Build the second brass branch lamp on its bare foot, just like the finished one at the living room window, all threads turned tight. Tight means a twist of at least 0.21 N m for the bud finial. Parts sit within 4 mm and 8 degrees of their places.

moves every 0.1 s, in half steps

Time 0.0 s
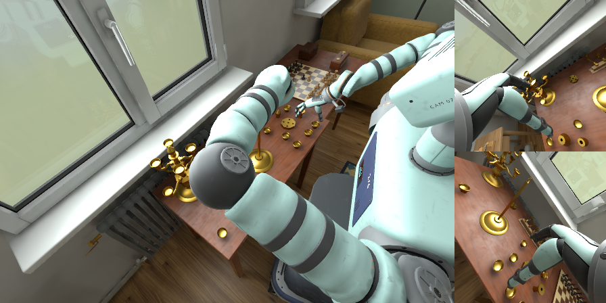C552 R567671416500600501409500541081t513490603i518589604m503590605e659598412 L497624365500600500591500459081t513510603i518411604m503410605e493566287

R505498502 L503500501
R502498504
R492496506501498506500
R477492512503496514500
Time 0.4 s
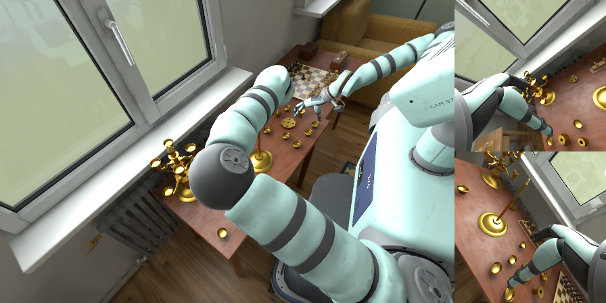C552 R565670417497600501409497540081t513490603i518589604m503590605e658598412 L496624365500600500591500459081t513510603i518411604m503410605e493566287

R460484518503492523500
R444476522505488531500e473516527
R431466524507484539500e465524529
R422456522508478546500e462530531
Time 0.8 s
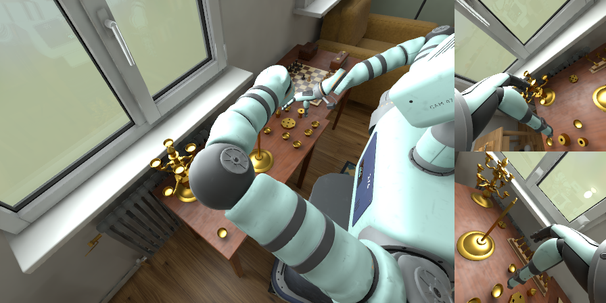C552 R550664422472596504409473530081t513490603i518589604m503590605e655602415 L496624365500600500591500459081t513510603i518411604m503410605e493566287

R415448519509472547500e457530535
R415440510511464548500e449534537
R419436499516456548500e447536536 Le490508489
R427436488517448545500
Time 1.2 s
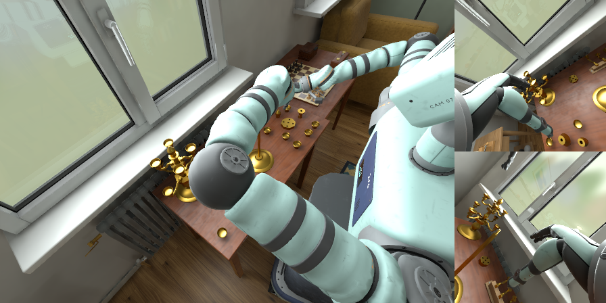C552 R529651422441581500419441500081t513490603i518589604m503590605e648609421 L496624365500600500591500459081t513510603i518411604m503410605e493566287

R439442477519440537500e434528538 Le492506493
R455450474524436528500e429520537 Le492506493
R470466473525434518500e426510536 Le492506493
R484480477528434506500e421504534
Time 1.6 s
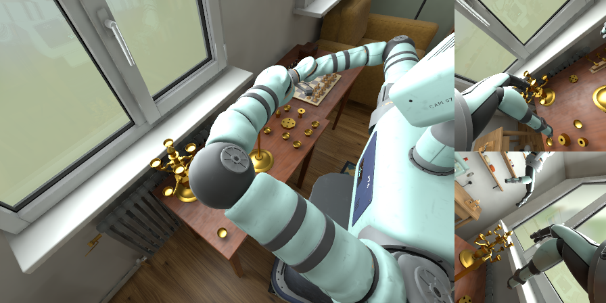C552 R519642416432571482442432455081t513490603i518589604m503590605e636613427 L496624365500600500591500459081t513510603i518411604m503410605e493565287

R496492488530438493500e422490531
R508502503532444484500e424482528
R519506519532450475500e424482523
R526504534533460467500e429482519
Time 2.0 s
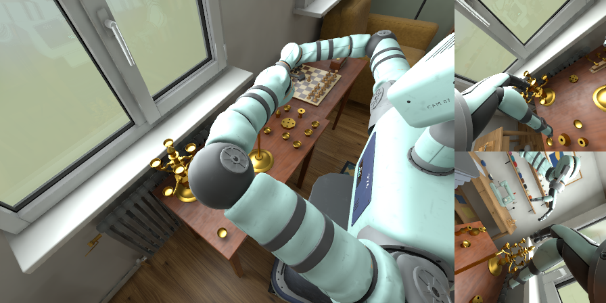C552 R520643418452585476460455420081t513490603i518589604m503590605e623609433 L496624365500600500591500459081t513510603i518411604m503410605e493565287

R530498545531470464500e436480515
R533496551529480460500e441486512
R532488553525490460500e446484510
R531480552522496464500
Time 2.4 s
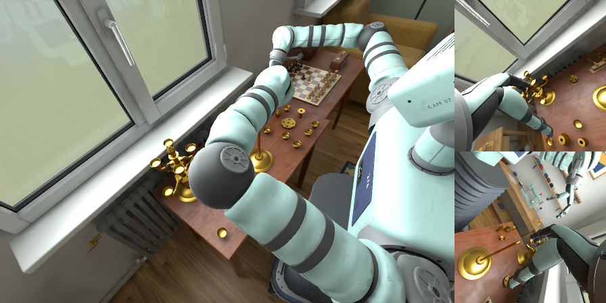C552 R527641429481598489462483409081t513490603i518589604m503590605e614602435 L496624365500600500591500459081t513510603i518411604m503410605e493565287

R529478543518500468500
R527480535514502475500
R521482527511502481500
R515488517507502487500
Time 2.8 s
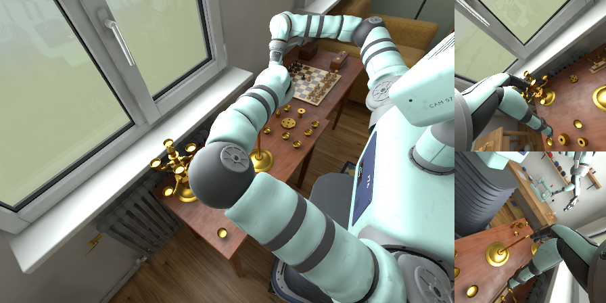C552 R532637436498600499459498409081t513490603i518589604m503590605e610598435 L497624365500600500591500459081t513510603i518411604m503410605e493565287

R509494509504502494500
hold
hold
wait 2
R506502499
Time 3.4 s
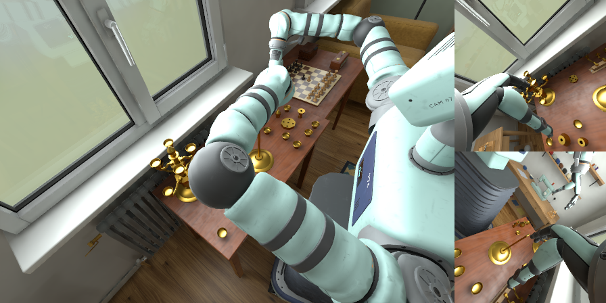C552 R532637437500600500459500409081t513490603i518589604m503590605e610597435 L496624365500600500591500459081t513510603i518411604m503410605e493565287

R509502500
hold
R507500501
hold
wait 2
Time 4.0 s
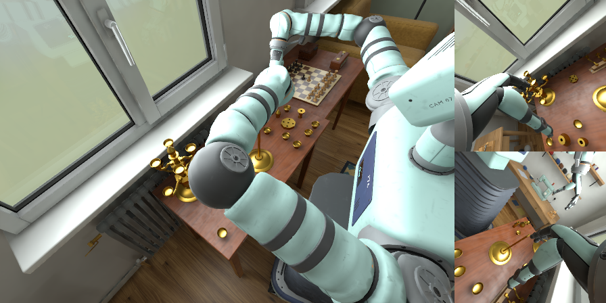C552 R533637437500600500459500409081t513490603i518589604m503590605e610597435 L496624365500600500591500459081t513510603i518411604m503410605e493565287

L510502502501500497500
L519512502503498487500
L530524502503494476500e478532493
L545532504506492463500e476538492
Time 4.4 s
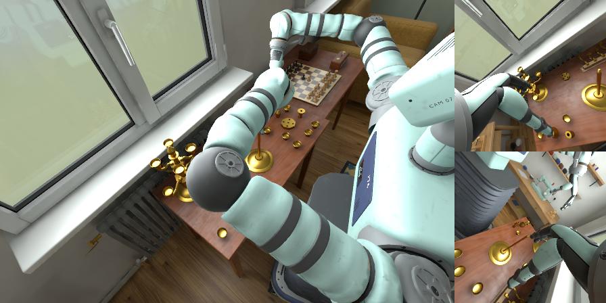C552 R533637437500600500459500409081t513490603i518589604m503590605e610597435 L501628365513599502591489461081t513510603i518411604m503410605e491568287

L561538505508488451500e471544488
L576538504509482439500e469554487
L591536502509476426500e466566486
Re481510503 L603524503507470413500e465576480
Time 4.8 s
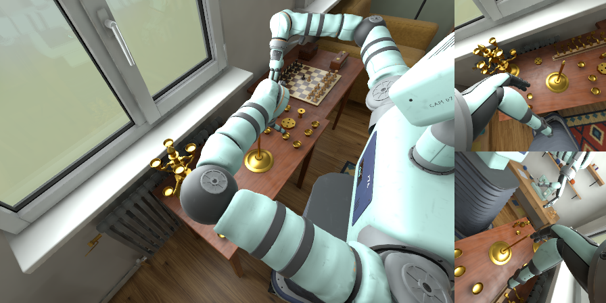C552 R533637437500600500459500409081t513490603i518589604m503590605e610597435 L520635366557581514581447473081t513510603i518411604m503410605e486578287

L607504503504462403500e465582475
L607484506498454391500e466596473
L595458510490448379500e470604468
L575436511480442369500e475610461
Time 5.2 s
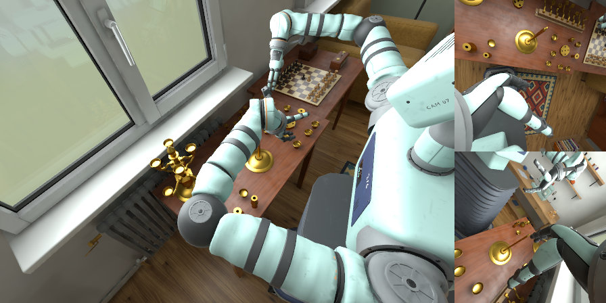C552 R533637437500600500459500409081t513490603i518589604m503590605e610597435 L542628368590516541519402497081t513510603i518411604m503410605e481595283

L546416515469440361500e482616453
L506406517458442353500e490622451
L464406518451446348500e499626446
L417416522448448342500e508624442
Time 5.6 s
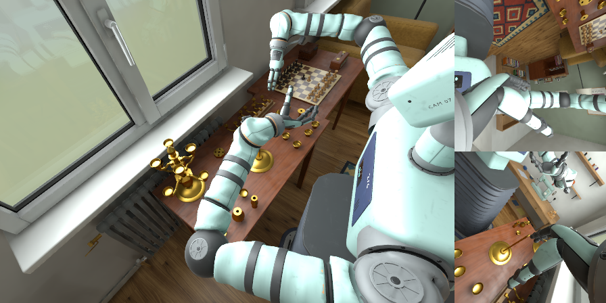C552 R533637437500600500459500409081t513490603i518589604m503590605e610597435 L538606373542458580419443513081t513510603i518411604m503410605e478618275

L373434520451446343500e518616439
L338464514453444347500e523606436
L322504499453446351500
L326550482452450354500
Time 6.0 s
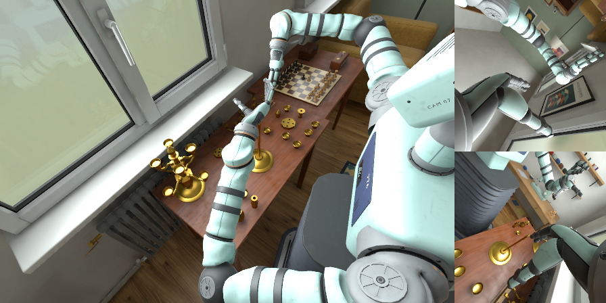C552 R533637437500600500459500409081t513490603i518589604m503590605e610597435 L500603375468490594416548476081t513510603i518411604m503410605e482637263

L347590462452454358500e539580437
L377618444453456369500
L412632430452460385500e539556440
L443636419450464402500e532542441
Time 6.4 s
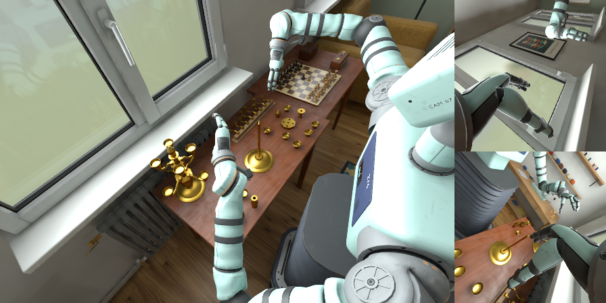C552 R533637437500600500459500409081t513490603i518589604m503590605e610597435 L475631362465558573494577436081t513510603i518411604m503410605e490652250

L469630410449470418500e530532444
L492618405450478434500e528524445
L508604406449484445500e524516451
L518588408451488458500e521510458
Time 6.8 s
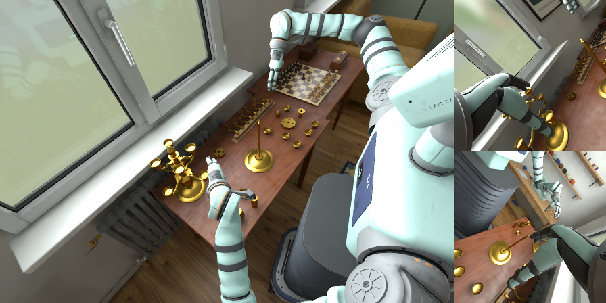C552 R533637437500600500459500409081t513490603i518589604m503590605e610597435 L474657340492591541535542416081t513510603i518411604m503410605e497659239

L519572411454494472500e517506460
L519556418458498484500e512502467
L514542427461502493500e509500473
L508532437466506500500e505498479
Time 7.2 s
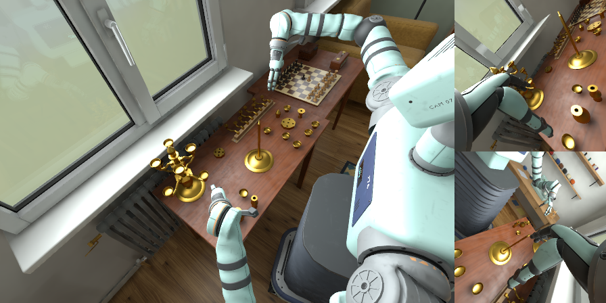C552 R533637437500600500459500409081t513490603i518589604m503590605e610597435 L477669322501599514538512408081t513510603i518411604m503410605e501660232

L506520450471506501500e502496483
L505514461479504502500e501496488
L503506476486504503500e501496493
L503502489e498498496
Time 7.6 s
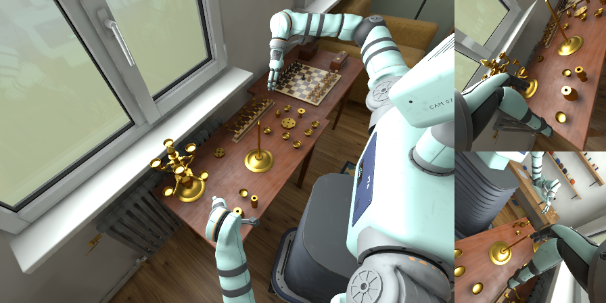C552 R533637437500600500459500409081t513490603i518589604m503590605e610597435 L477672314500600501535501406081t513510603i518411604m503410605e502660229

hold
hold
hold
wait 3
L506496504
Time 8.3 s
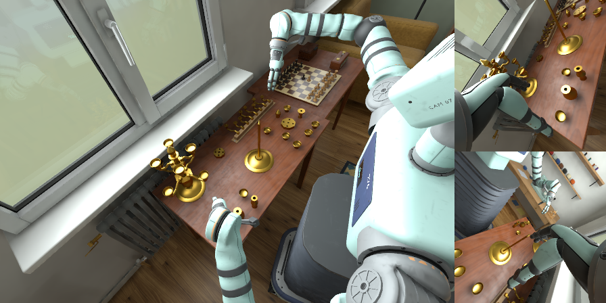C552 R533637437500600500459500409081t513490603i518589604m503590605e610597435 L477672314500600500535500406081t513510603i518411604m503410605e502660229

hold
hold
hold
L504498500 B501497497
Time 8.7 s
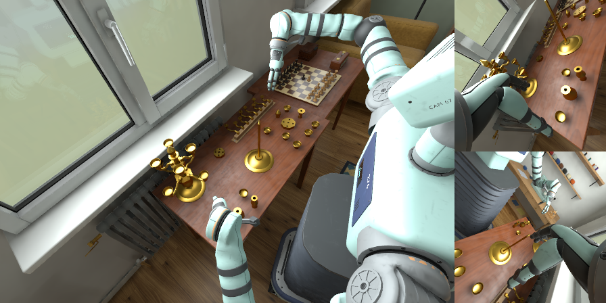C552 R533637437500600500459500409081t513490603i518589604m503590605e610597435 L477672314500600500535500406081t513510603i518411604m503410605e502660229

B505488488
B510475475
L505498513 B515462463
B519453453
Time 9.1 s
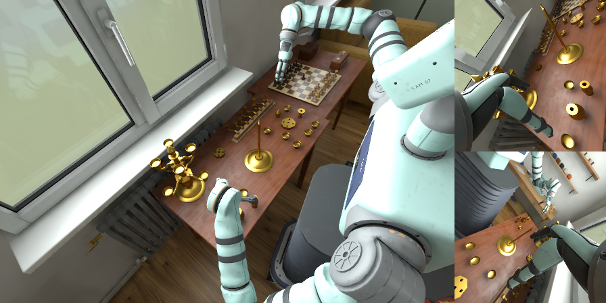C552 R546636454500600500451500413081t513490603i518589604m503590605e620597444 L480672336500600501527501404081t513510603i518411604m503410605e497660247

R507508514 B520448448
B520447448
B519452452
B516460460
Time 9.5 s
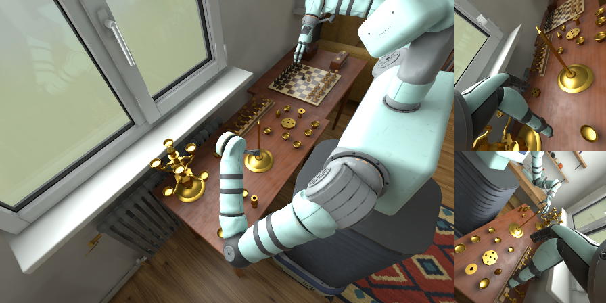C552 R572638484500600500438500421081t513490603i518589604m503590605e644597460 L489672377500600500512500401081t513510603i518411604m503410605e492660283

B511472472
B505486486
hold
hold
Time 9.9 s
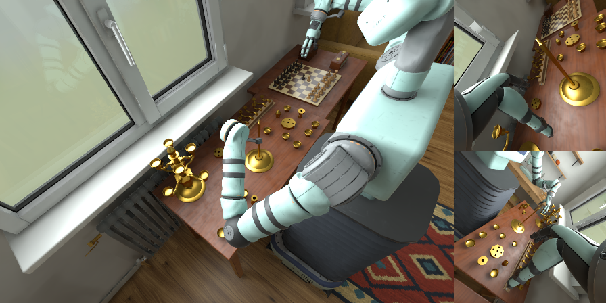C552 R579637489500600500435500424081t513490603i518589604m503590605e653596465 L492672386500600500508500400081t513510603i518411604m503410605e492660295

L504498494500500500500
hold
L506500508
hold
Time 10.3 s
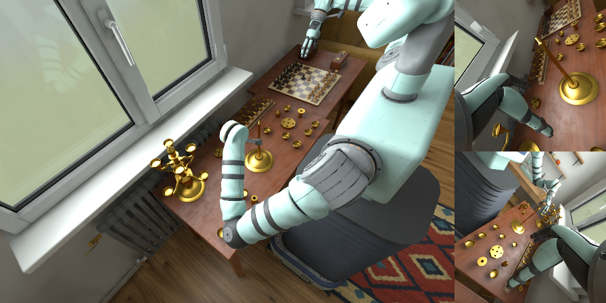C552 R579637489500600500436500424081t513490603i518589604m503590605e653597464 L492672385500600500508500400081t513510603i518411604m503410605e492660296

hold
hold
R504500495
hold
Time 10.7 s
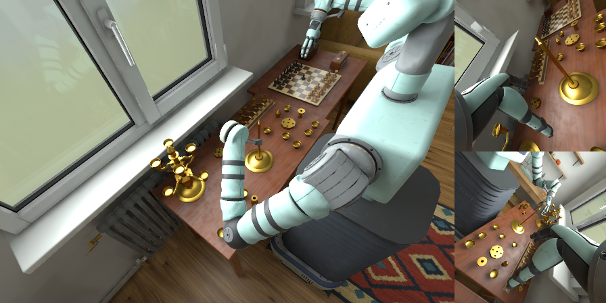C552 R579637488500600500436500424081t513490603i518589604m503590605e653597465 L491672385500600500508500400081t513510603i518411604m503410605e492660296

R505502497
Li501500500
Li502500500m501500500
Lm502500500
R504502500
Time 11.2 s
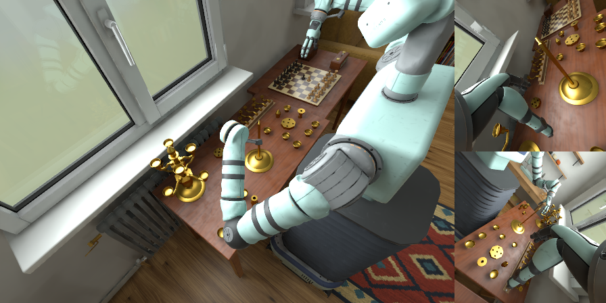C552 R579637488500600500436500424081t513490603i518589604m503590605e653596464 L492672385500600500508500400081t513510603i520411604m505410605e492660296

hold
hold
hold
L500508482501496493500t500499500i500503501m500501500
L493520461502490483500t500494501i500509501m500507500
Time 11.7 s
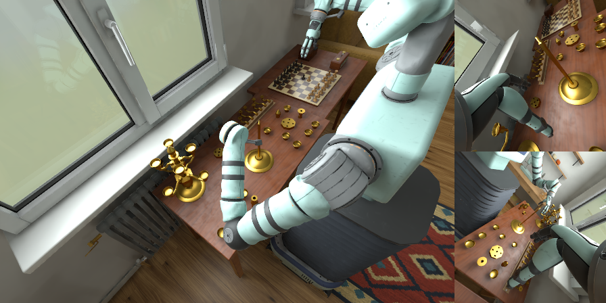C552 R578637488500600500436500424081t513490603i518589604m503590605e653597465 L491672384502600500510500400081t513510603i520411604m505410605e492660294

L487536435504482473500t500489501i500514501m500512500
L478548414507478465500t500485501i500512500m500512500e553516414
L474556401508476460500t500487500i500509500m500512500e564516411
L474560397510474459500t500496500i500504500m500505500e569510420
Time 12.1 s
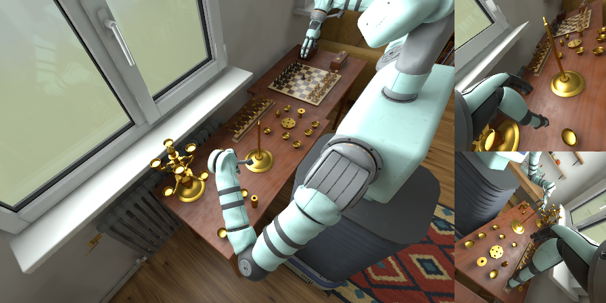C552 R578637488500600500436500424081t513490603i518589604m503590605e653597465 L487682367527596507525501403057t513495605i520427605m505424605e504663274

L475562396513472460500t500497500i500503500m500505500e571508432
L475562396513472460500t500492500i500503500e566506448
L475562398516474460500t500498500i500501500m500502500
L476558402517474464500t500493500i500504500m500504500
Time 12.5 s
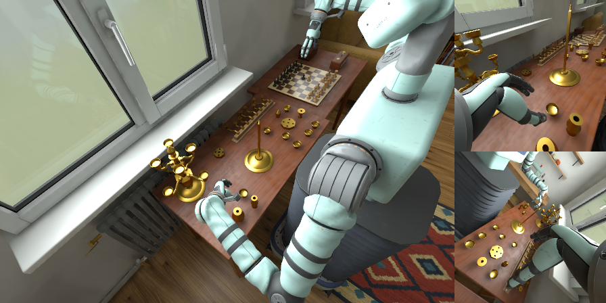C552 R579637488500600500436500424081t513490603i518589604m503590605e653597465 L481695344552581526544500410048t513490605i520430605m505429605e521664259

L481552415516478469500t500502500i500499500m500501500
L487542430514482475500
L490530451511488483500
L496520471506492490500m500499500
